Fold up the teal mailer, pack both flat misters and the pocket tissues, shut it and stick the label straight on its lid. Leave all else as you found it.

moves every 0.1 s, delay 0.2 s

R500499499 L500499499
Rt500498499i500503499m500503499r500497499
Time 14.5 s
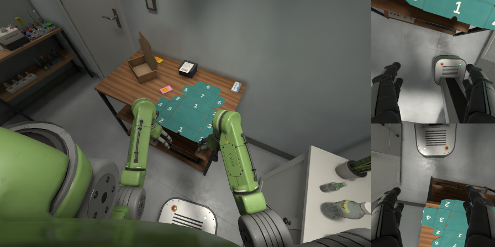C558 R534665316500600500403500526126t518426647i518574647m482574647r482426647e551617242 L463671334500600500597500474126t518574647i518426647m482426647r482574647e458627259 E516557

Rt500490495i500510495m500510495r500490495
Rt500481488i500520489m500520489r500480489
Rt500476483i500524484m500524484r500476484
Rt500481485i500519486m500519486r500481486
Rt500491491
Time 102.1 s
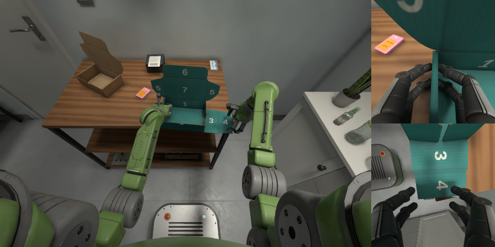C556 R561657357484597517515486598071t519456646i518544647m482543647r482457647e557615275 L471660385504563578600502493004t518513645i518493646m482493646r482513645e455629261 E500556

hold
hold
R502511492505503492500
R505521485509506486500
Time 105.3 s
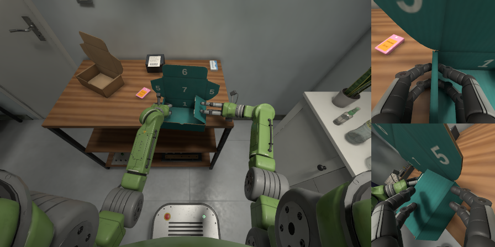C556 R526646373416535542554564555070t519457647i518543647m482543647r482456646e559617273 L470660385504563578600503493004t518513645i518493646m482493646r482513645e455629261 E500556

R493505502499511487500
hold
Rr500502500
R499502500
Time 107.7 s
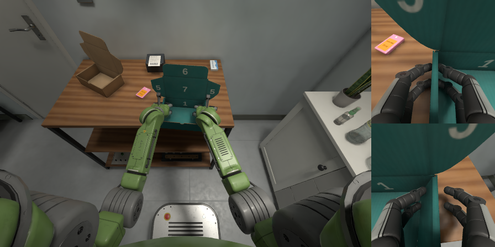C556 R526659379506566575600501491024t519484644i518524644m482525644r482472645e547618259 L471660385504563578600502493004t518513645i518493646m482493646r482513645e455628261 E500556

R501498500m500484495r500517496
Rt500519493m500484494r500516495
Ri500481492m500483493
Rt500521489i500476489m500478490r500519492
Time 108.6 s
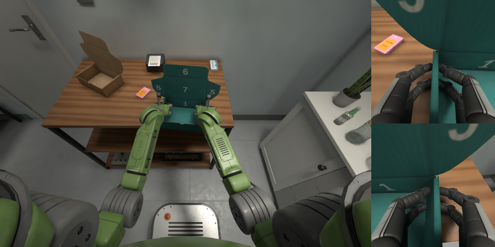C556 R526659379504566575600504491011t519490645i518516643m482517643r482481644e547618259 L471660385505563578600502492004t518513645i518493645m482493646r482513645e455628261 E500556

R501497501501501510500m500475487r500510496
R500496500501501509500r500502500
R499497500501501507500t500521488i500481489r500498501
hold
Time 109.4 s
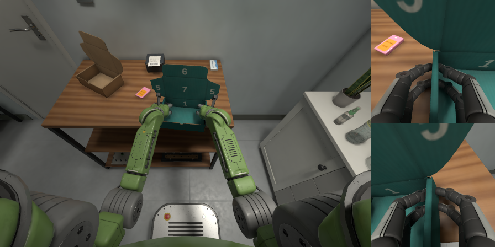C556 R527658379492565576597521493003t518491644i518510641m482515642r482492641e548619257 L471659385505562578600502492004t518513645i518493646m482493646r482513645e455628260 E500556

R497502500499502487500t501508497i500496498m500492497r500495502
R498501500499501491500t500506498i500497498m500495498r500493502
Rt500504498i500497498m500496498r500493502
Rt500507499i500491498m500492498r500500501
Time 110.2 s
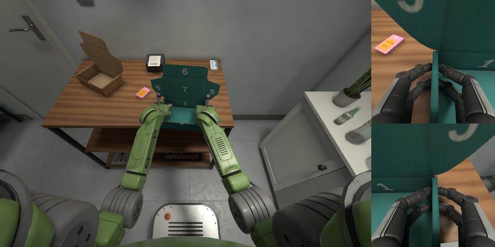C556 R527659379506566575600500491005t519494645i518515643m482514643r482488642e546618260 L471660385504563578600502493004t518513645i518493646m482493646r482513645e455628261 E500556

R500500502500499500500t500505498i500494498m500495498r500498501 L498508498505499500500t500491496i500515492m500516492r500485494
R500501505500498500500i500495498m500496499r500497501 L497507498505497500500t500493497i500513494m500513494r500487495
R500501507499497500500m500497499r500497501 L497507498504496500500t500494498i500511495m500512495r500489496
R500502509499496500500t500505498i500496498 L497507499504496500500t500494498i500510495m500511495r500490496
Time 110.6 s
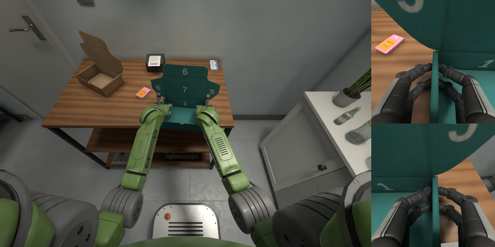C556 R526658380506566575600500492005t519494646i518515644m482515643r482487643e546618260 L470660385504563578600502493004t518513645i518493646m482493646r482513645e455628261 E500556

R501504508501496500500i500497499m500498499r500498501 L497507499504496500500t500495498i500509495m500510495
R501506507 L498506498505497500500r500491496
R502510504502499500500t500505498 L499506498505498500500i500509496m500509496r500491497
R502514501502500500500 Lt501495498i500508496r500492497
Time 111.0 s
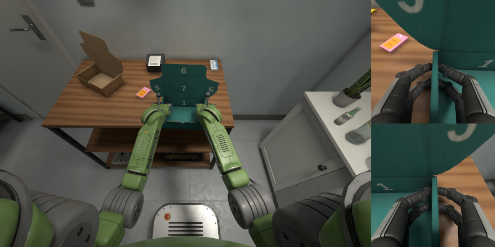C556 R526659383502566575600500498006t519493646i518515643m482514643r482484644e547618262 L470660385499563578600502499005t518514646i518493646m482493646r482514646e456628261 E500556

R502516499502500499500i500498499m500499500
R503519499501500497500 L499506499t500496498
R503521499501500496500t500506497i500500501m500501501r500499500 Lm500509496
R503522499501501496500
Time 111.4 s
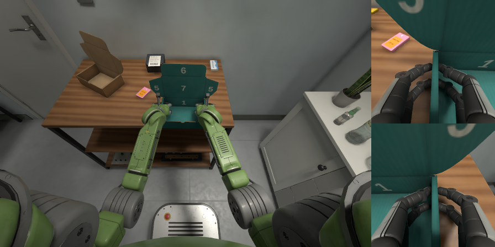C556 R526660384501563578600500499006t519493646i518515643m482514643r482484644e547620262 L469660385498563578600502500005t518514646i518492646m482493646r482514646e456628261 E500556

R504522499 Lm500508496
hold
Ri500498499
hold
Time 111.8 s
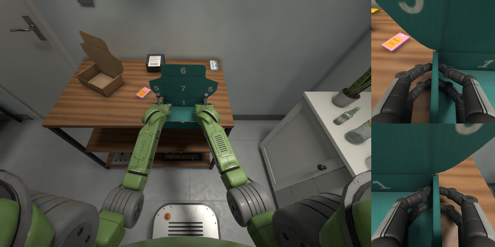C556 R526661385503564576600496500006t519494646i518516645m482515644r482483644e546619264 L469660385498562578600502501006t518514645i518492646m482493646r482514646e456628262 E500556

R504519499
R503512499505502501500
R502503498506502504500
R501497498
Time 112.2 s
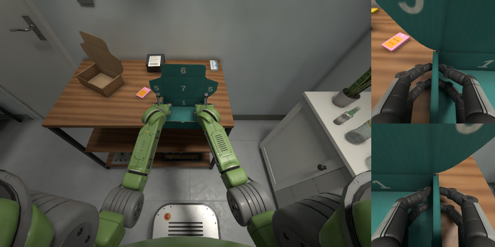C556 R525661385502565576600496500006t519494645i518516644m482515644r482483644e546619264 L469660385498563578600502501006t518514645i518492646m482493646r482514646e456628262 E500556

R501494499t499507498i500496499m500497500r500502500
R500494500 Li500507497
R500496500
Rt501508497m500497499
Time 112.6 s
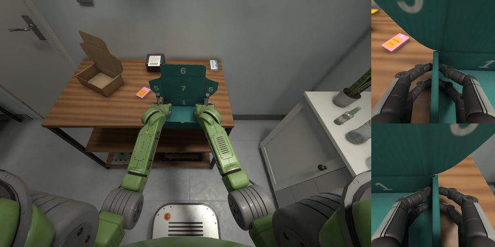C556 R525659383501563578600500499006t518494646i518516644m482516644r482484644e547620261 L469659384499562579600502500005t518514645i518493645m482493646r482514646e455628260 E500556

hold
Rt501507497
Rt500498501i500503502m500504502r500493503
Rt500477506i500517505m500522506r500479506
Rt500452506i500540506m500537506r500458506
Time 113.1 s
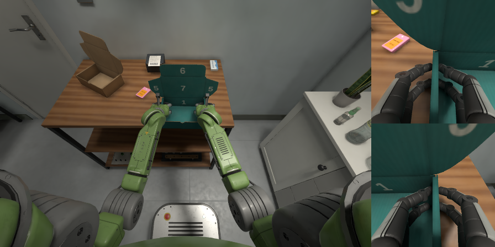C556 R525658383501562579600500499006t519494647i518516645m482516645r482485644e547620261 L469659385499561579600502500005t518514645i518493645m482493646r482514646e455628260 E500556

Rt500443500i500545502m500549500r500455501
Rt500457494i500540496m500537496r500463496
Rt500477493m500523495r500479495
hold
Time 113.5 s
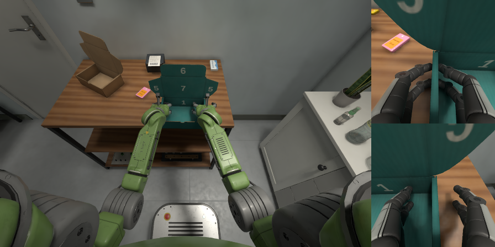C556 R525658383501561579600500498100t518441652i518557651m482559651r482441651e547620260 L469659385498562579600502500006t518514645i518492646m482492646r482514645e455628260 E500556

Rt500497499
Ri500500499m500500499r500500499
R500496498t500515500i500494500m500494500r500506500 Lt501491497i500514493m500516493r500485494
R500489495t500514500i500489500m500488500r500512500 Lt501486494i500522488m500523487r500477489
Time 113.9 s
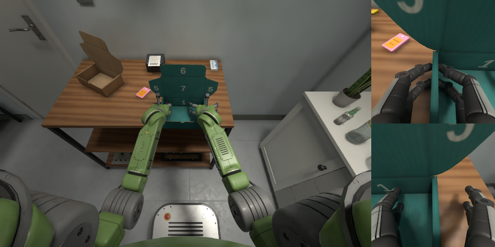C556 R525658383501561579600500498126t518427647i518573647m482574647r482427647e547620260 L469659385498562579600502500006t518514645i518492646m482492646r482514645e455628260 E500556

R499476491i500488500m500488500r500512500 Lt500485494i500522488m500523487
R500461487t500505500i500489500m500489500r500511500 Li500522488m500523487
R501452485497497496500t500504500i500489500m500489500r500511500e501491495 L499506499r500477489e499503494
R501451484492493488500t500504500i500489500m500489500r500511500 L499504499e499501495
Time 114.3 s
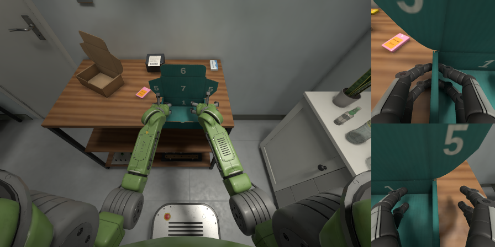C556 R525651381501561579600500498104t518441647i518560647m482561647r482440647e547619258 L469659384498562578600502500004t518513645i518493645m482493646r482513645e455628260 E500556

R501454484485486479500t500505500i500496500m500496500r500505500 L500503499
R502456483478478470500t500507500i500496500m500496500r500504500 L501503499
R505464483472472466500t500498500i500496500m500496500r500504500 L503504499503499500500
R510472484469468465500t500504500i500485499m500485499r500515499 L505504499
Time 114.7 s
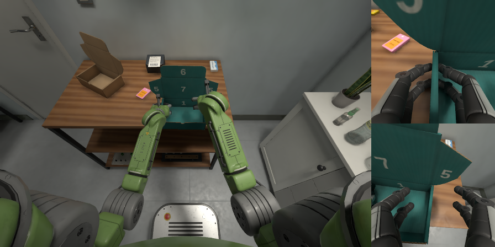C556 R526634374505571570597480514088t518447647i518551647m482551647r482450647e547613259 L469660384498561579600502500004t518513645i518493645m482493646r482513645e455629260 E500556

R517487486467465468500t500502500i500499500m500499500r500501500 L506504499
R525503488465463472500t500506500i500496500m500496500r500504500 L507504499502498500500
R530516489463461476500t500502499i500506500m500506500r500493500 L506504499
R532522489462461480500e498501536 L505504498e500502498
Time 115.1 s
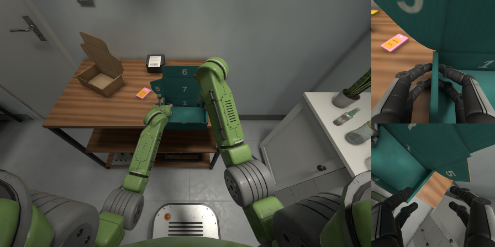C556 R532625367518590540561458567077t518451647i518543647m482543647r482457647e542602273 L471660384498561579600502501004t518513645i518493645m482493646r482512645e456629259 E500556

R532524489461460485500e500501534 Le500503497
R532525491461461489500r500498500e502487529 Le500505497
R524518492470471493500e502480519 Le500505497
R511509494485486497500
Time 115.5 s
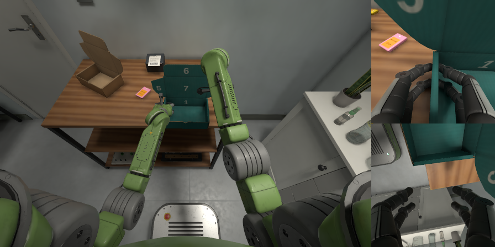C556 R545634361531595503503496600079t518452646i518547646m482547647r482452646e542599286 L473659384498561579600502502004t518513645i518493645m482493646r482512645e456628260 E500556

R503502497
hold
hold
hold
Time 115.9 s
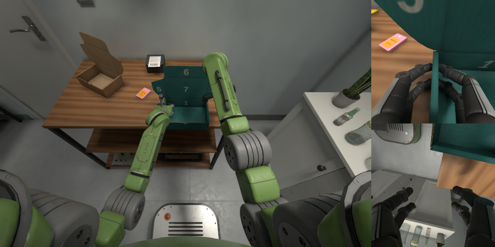C556 R550639359536593490484517597079t518452646i518547646m482548646r482452647e542594291 L473660384498561579600502502004t518513645i518493645m482493646r482512645e456630259 E500556

B501500500
B507497500
B519494500
B532489500
L502505505 B542486499
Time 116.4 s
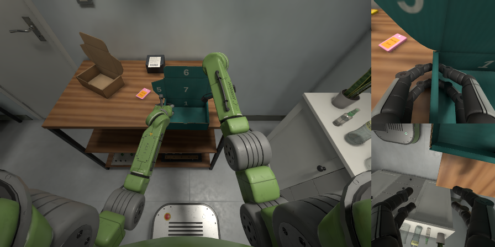C556 R550638360536593490484516597079t518452646i518547646m482548646r482452647e542595292 L473660384498561579600501502004t518513645i518493645m482493646r482512645e457630260 E500556

L502506506502499501500 B548483499
B551483499
B550484499
B544485499
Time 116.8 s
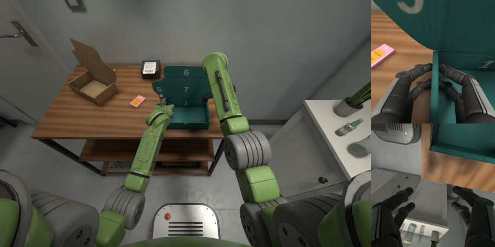C556 R550639360536593490484517597079t518452646i518547646m482548646r482452647e541595289 L473661384498562579600502502004t518513645i518493645m482493646r482513645e455630257 E500556

B535488500
B524492500
B512496500
hold
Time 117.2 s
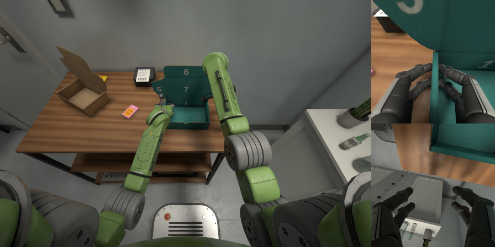C556 R550639359536593490484517597079t518452646i518547646m482548646r482452647e541594288 L473661383498563578600502502004t518513645i518493645m482493646r482513645e455629257 E500556

hold
hold
hold
hold
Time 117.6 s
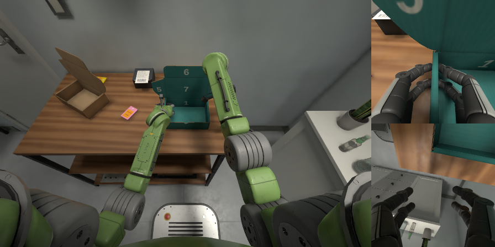C556 R550638359536593490484516597079t518452646i518547646m482548646r482452647e542594291 L473660384497561579600502502004t518513645i518493645m482493646r482513645e456630260 E500556

hold
hold
hold
hold
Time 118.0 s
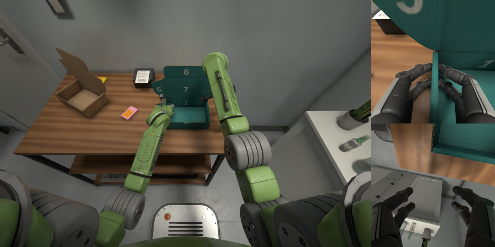C556 R550639359536593490485517597079t518452646i518547646m482548646r482452647e542595291 L473661384497562579600502502004t518513645i518493645m482493646r482513645e456630260 E500556

hold
L500501500500500500500t500491496i500513494m500515493r500486494
L500502500t500499499i500502499m500503499r500497499
L500501500t500501500i500499500m500499500r500501500
L500499498t500501500i500499500m500499500r500501500
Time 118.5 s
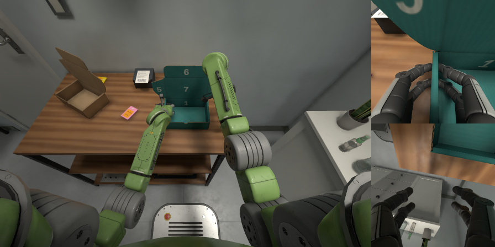C556 R550639359536593490484517597079t518452646i518547646m482548646r482452647e542594291 L473661384497563577600502502004t518513645i518493646m482493646r482513646e457629260 E500556

L500497498t500502500i500498500m500498500r500501500
L501495499t500502500i500498500m500498500r500502500
L501490498t500508500i500489500m500489500r500508500
L501484495t500513501i500483500m500483500r500514500
